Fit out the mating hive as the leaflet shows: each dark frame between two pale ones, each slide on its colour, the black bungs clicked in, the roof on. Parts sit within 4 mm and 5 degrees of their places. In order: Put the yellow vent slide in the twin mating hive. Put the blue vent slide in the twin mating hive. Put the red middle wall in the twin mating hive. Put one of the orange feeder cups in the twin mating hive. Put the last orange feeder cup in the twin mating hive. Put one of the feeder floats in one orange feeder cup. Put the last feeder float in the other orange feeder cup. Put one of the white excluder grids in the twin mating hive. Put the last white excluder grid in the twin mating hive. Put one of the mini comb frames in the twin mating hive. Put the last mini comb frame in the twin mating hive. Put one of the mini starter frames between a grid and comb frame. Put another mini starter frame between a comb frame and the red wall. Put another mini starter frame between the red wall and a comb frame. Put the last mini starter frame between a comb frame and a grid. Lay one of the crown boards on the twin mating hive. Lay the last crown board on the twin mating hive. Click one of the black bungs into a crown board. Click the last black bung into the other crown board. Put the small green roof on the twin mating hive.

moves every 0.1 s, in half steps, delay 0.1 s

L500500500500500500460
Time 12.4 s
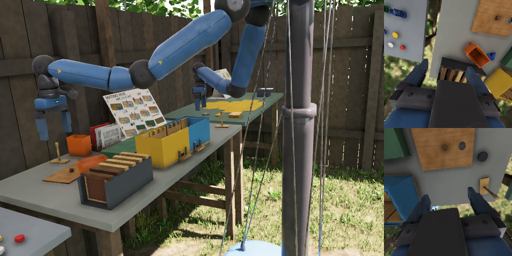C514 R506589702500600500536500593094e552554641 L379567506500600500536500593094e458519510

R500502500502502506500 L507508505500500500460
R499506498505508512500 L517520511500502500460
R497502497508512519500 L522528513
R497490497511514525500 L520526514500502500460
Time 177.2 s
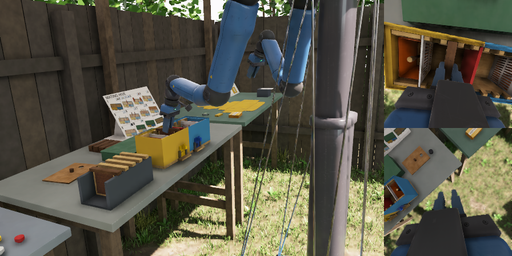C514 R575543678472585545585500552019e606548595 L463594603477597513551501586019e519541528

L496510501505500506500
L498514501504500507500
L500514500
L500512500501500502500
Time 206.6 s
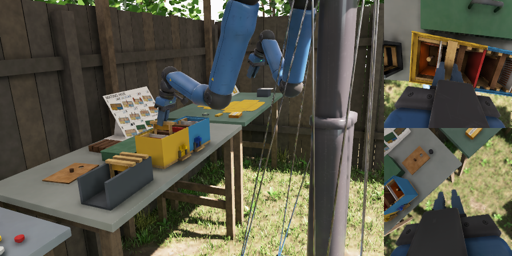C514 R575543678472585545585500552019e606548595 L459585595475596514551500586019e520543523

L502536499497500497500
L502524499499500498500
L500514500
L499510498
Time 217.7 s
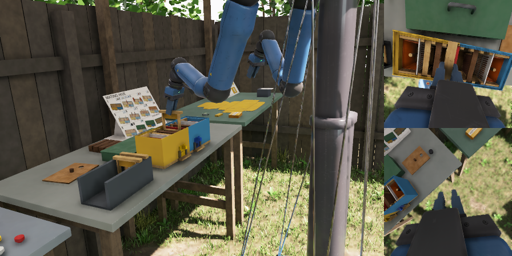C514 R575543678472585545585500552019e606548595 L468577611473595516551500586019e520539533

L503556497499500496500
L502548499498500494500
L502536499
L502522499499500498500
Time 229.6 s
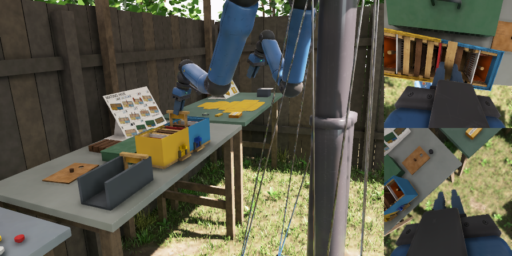C514 R575543678472585545585500552019e606548595 L476580624474595516551500586019e521534541

L503548497498500494500
L502536499497500497500
L502524499499500498500
L500514500
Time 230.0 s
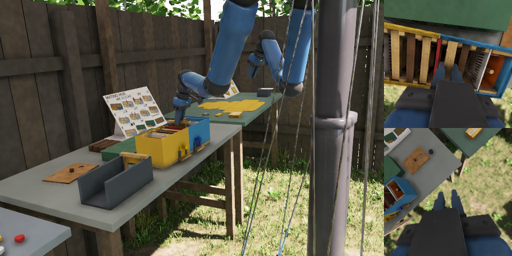C514 R575543678472585545585500552019e606548595 L476591624477596514551500586019e521534542

L498510501
L497506503
L493506504
L494508502503500503500
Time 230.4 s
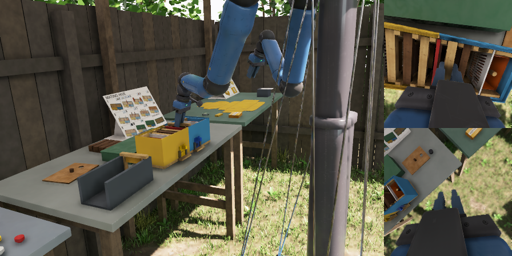C514 R575543678472585545585500552019e606548595 L476594624477596514551500586019e520534542

L497510503505500506500
L498514501502500506500
L500516500501500504500
L500514500
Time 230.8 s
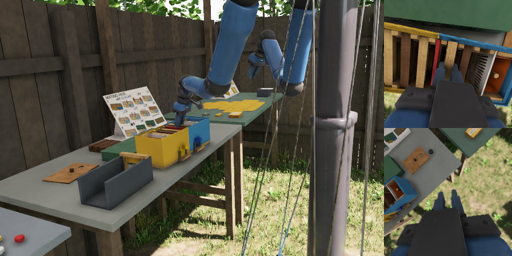C514 R576543678472585545585500552019e606548595 L476596624474595515551500586019e521534542

L500510500
hold
hold
hold
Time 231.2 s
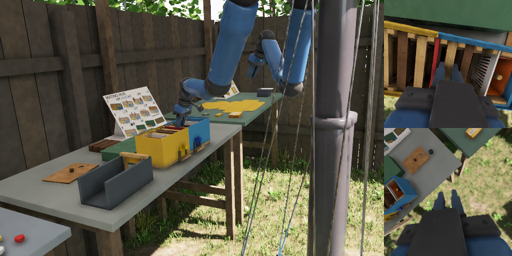C514 R575543678472585545585500552019e606548595 L476598624473595516551500586019e521535541

hold
L500500500501500502510
L500500500501500502507
L500500500500500500500
hold
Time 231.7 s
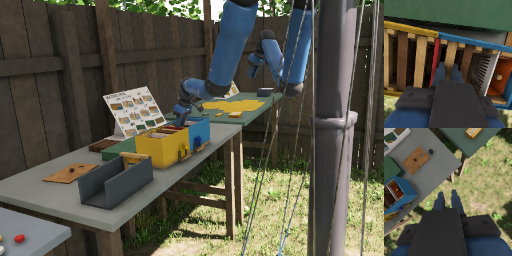C514 R575543678472585545585500552019e606548595 L476598624473595516551500586023e522535541

hold
hold
hold
L500500497
hold
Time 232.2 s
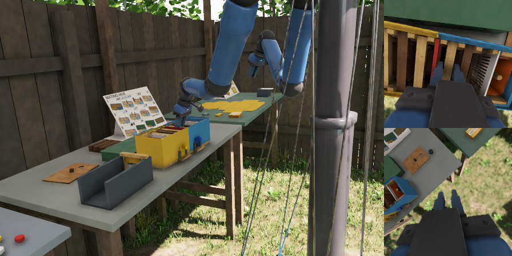C514 R575543678472585545585500552019e606548595 L476598624473595516551500586026e521535541

hold
hold
L500480500
L500460500
L499448498
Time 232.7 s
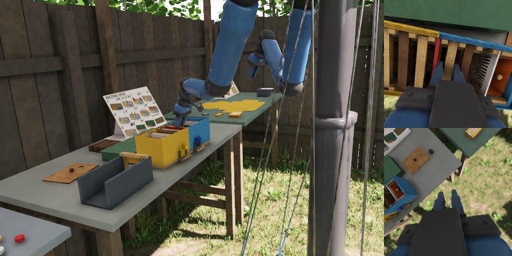C514 R575543678472585545585500552019e606548595 L476597624473595516551500586026e522535541

L497446490500500500508
L484458466
L472474439
L463486419
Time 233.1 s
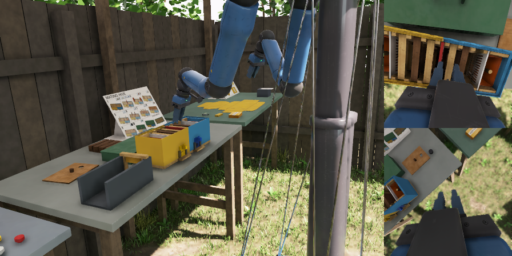C514 R576543678472585545585500552019e606548595 L474586621473595516551500586026e522537538

L457490408500498500500
L456494404500496500500
L457496406500496500500
L458498407500496500500
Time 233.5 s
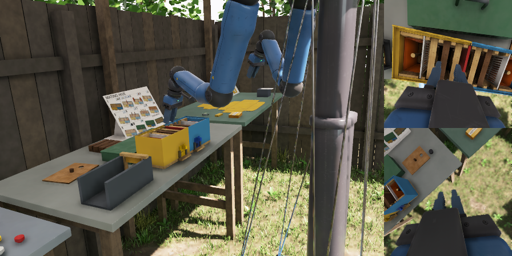C514 R575543678472585545585500552019e606548595 L465584602473595516550499587034e522543525

L457500406498494501500
L455502407
L455502407499496498500
L457502406499494498500
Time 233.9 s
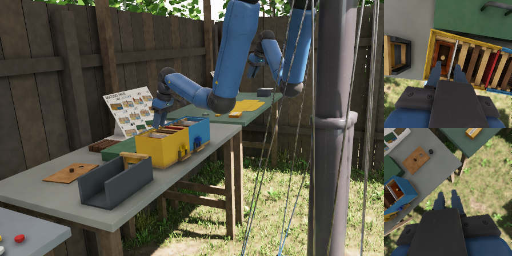C514 R575543678472585545585500552019e606548595 L455584581472595515547500588034e523546514

L457504406
L457506406498496501500
L457508406
L457512408500496500500
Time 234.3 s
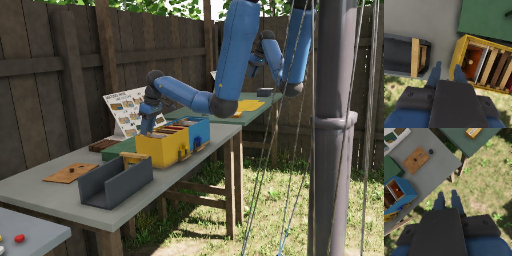C514 R575543678472585545585500552019e606548595 L445585560473595514544499590034e524548506

L459516414
L469520432
L479524457
L490516479
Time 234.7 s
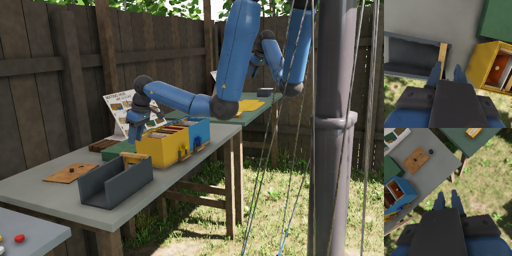C514 R575543678472585545585500552019e606548595 L436588542473595514543499590034e523548502

L498504494
hold
hold
hold
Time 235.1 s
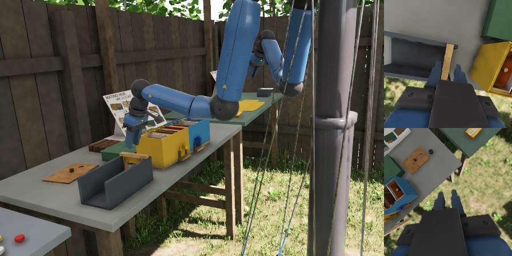C514 R575543678472585545585500552019e606548595 L435590540472595514543499590034e523549501

hold
hold
L502518499498500501500
L500538497
L500546497
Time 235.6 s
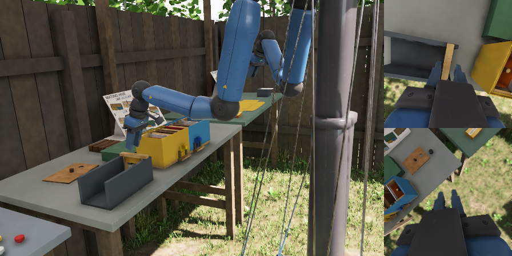C514 R575543678472585545585500552019e606548595 L435593539472595513543500590034e524549501

L502542499
L500532500
L500520500
L500510500
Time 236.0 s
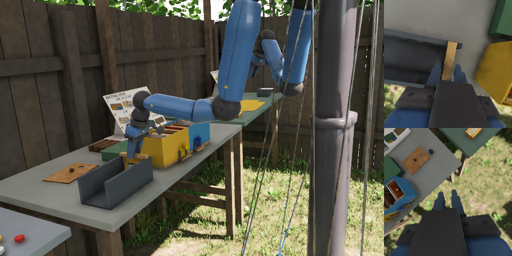C514 R575543678472585545585500552019e606548595 L435601539472595513543500590034e525549500

hold
hold
L500498500501500502466
hold
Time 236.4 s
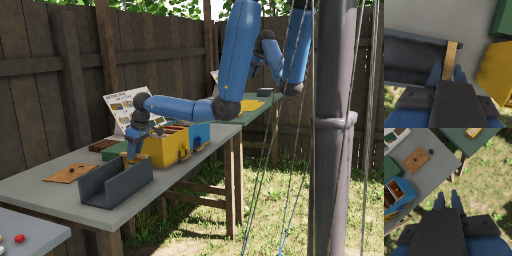C514 R575543678472585545585500552019e606548595 L435602539472595513543500590034e525549500

hold
hold
hold
L500500500
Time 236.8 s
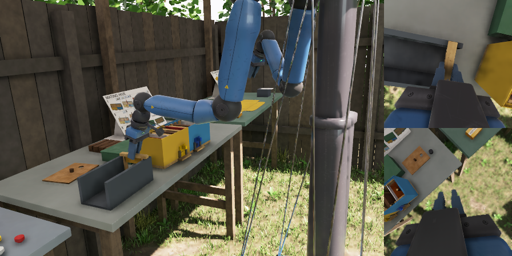C514 R575543678472585545585500552019e606548595 L435602539471595514543500590019e525549500

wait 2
L500480500
L500458500
L500438500
L502428499
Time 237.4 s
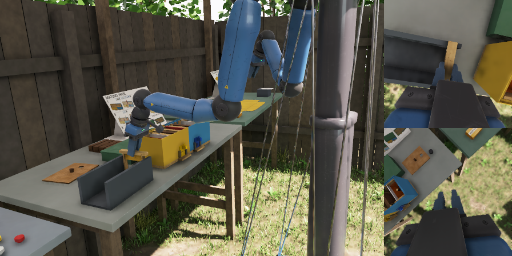C514 R575543678472585545585500552019e606548595 L435598539471595514543500590019e525549500

L502424499
L501424502
L505424512499500498500
L511424525
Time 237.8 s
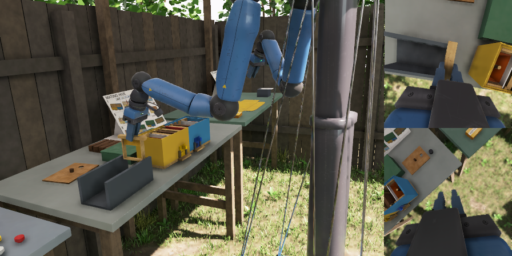C514 R575543678472585545585500552019e606548595 L435581539471595514543500590019e523548501

L523436549500502500500
L535448572
L545464588500502500500
L546476595500504500500
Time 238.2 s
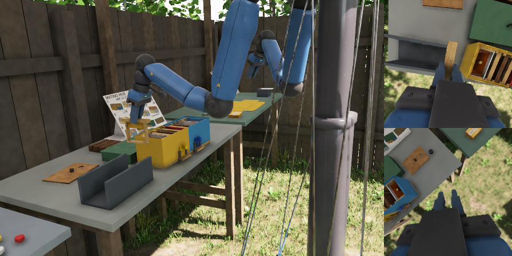C514 R575543678472585545585500552019e606548595 L440567549471595513543501590019e519547506

L546486598
L546492598
L547496596502502499500
L547500596502504499500
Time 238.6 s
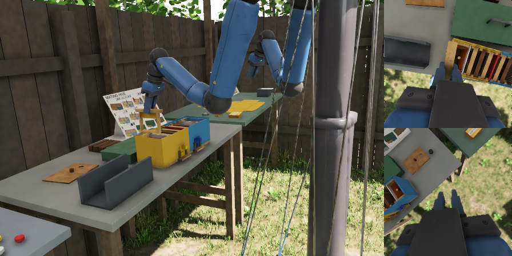C514 R575543678472585545585500552019e606548595 L451563571471595513545501589019e519545514

L549500598
L549500598500502500500
L547500596500502500500
L546500598502504499500
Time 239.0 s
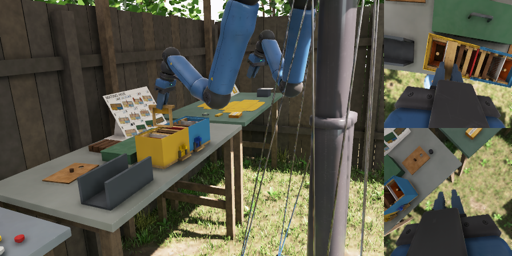C514 R575543678472585545585500552019e606548595 L462564592472595514546501589019e519542525

L546500598
L547500596
L549500598500502500500
L547500596501504502500
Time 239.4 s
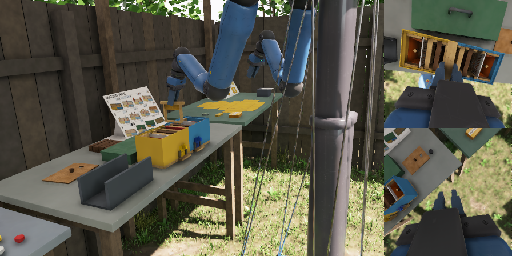C514 R575543678472585545585500552019e606548595 L472564613472595514548501588019e520537538

L546502595
L544506589502504499500
L533514567
L519522541
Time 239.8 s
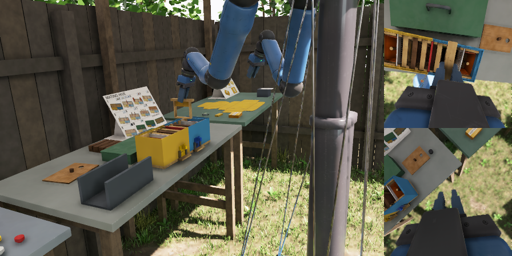C514 R575543678472585545585500552019e606548595 L483565634472595515550501587019e522527551

L507516518
hold
hold
hold
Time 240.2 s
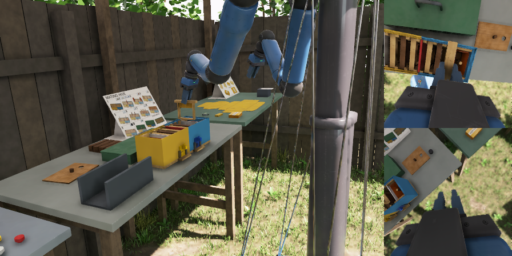C514 R575543678472585545585500552019e606548595 L486568640473595515550500586019e523524555

hold
hold
hold
hold
